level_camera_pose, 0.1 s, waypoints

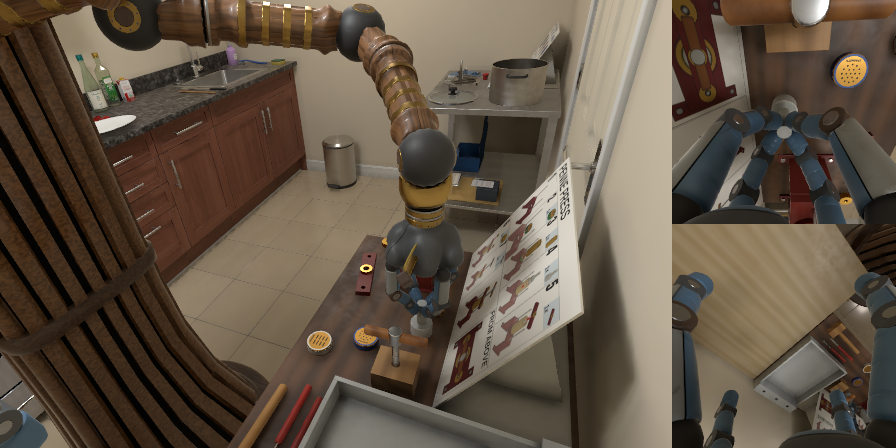R -269 222 38, 0 100 0, 43 0 90, 195, tips 0 -110 179, 109 0 179, 0 109 179, -109 0 179. L 107 511 523, 0 100 0, -94 0 -35, 12, tips 0 16 179, 16 0 179, 0 -16 179, -17 0 178. Camera 590, -5 53 85, 100 10 0
R433555260500600500543500590195t500500500i500500500m500500500r500500500 L527628381500600500406500465012t500500500i500500500m500500500r500500500

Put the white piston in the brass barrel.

L527618381500600500406500465000t500492495i487500493m501513493r510500494
